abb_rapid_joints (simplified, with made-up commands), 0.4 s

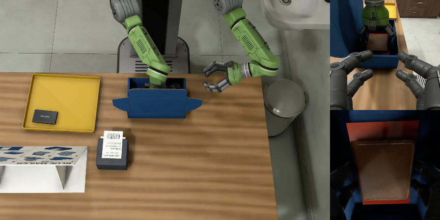R joints -25 0 63 33 39 -117 65, 513 2 851, 0 0 -100, 100 -1 0, 92, tips 18 -55 147, 18 52 147, -18 52 147, -18 -55 146. L joints 30 -5 82 9 119 -151 42, 479 206 972, 0 -89 -46, -100 0 -1, 40, tips 18 28 146, 18 -28 147, -18 -28 147, -18 28 147. Torso joints 737. Base. Camera 1232 -40 2399, -40 4 -92, 2 100 4
T_ROB_R: MoveAbsJ [-24.8,0.1,62.8,32.6,39.1,-117.2,64.9], v10, fine, tool0;
T_ROB_R: g_MoveTo 91.7;
T_ROB_R: Set_thumb [18.4,-55.2,146.9];
T_ROB_R: Set_index [18.4,52.5,146.9];
T_ROB_R: Set_middle [-18.4,52.4,146.6];
T_ROB_R: Set_ring [-18.4,-55.1,146.4];
T_ROB_L: MoveAbsJ [30.1,-5.3,81.5,9.2,119.2,-150.6,42.2], v10, fine, tool0;
T_ROB_L: g_MoveTo 39.5;
T_ROB_L: Set_thumb [18.4,27.7,146.5];
T_ROB_L: Set_index [18.4,-27.9,146.6];
T_ROB_L: Set_middle [-18.4,-27.9,146.6];
T_ROB_L: Set_ring [-18.4,28.0,146.7];
Set_torso [737.1];
Set_base [0.0,0.0,0.0];

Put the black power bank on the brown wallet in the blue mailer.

T_ROB_R: MoveAbsJ [-23.8,-3.6,73.9,31.9,45.3,-127.6,68.5], v150, fine, tool0;
T_ROB_R: g_MoveTo 92.1;
T_ROB_R: Set_thumb [18.4,-55.5,146.9];
T_ROB_R: Set_index [18.4,53.1,146.8];
T_ROB_R: Set_middle [-18.4,53.0,146.6];
T_ROB_R: Set_ring [-18.4,-54.1,146.4];
T_ROB_L: MoveAbsJ [30.1,-5.5,81.7,9.2,119.2,-150.6,42.2], v10, fine, tool0;
T_ROB_L: Set_thumb [18.4,27.6,146.9];
T_ROB_L: Set_index [18.4,-27.8,146.5];
T_ROB_L: Set_middle [-18.4,-27.8,146.5];
T_ROB_L: Set_ring [-18.4,28.4,146.9];
